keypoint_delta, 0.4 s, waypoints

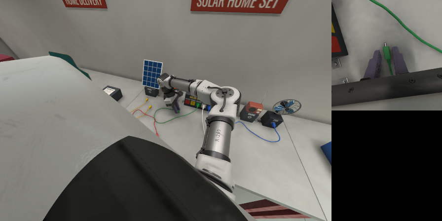R 79 531 528, 40 89 -20, -45 0 -89, 24. Base. Camera 547, 0 71 70, 100 0 0

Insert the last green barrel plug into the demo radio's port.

R500496500489500478511500522 B500500500
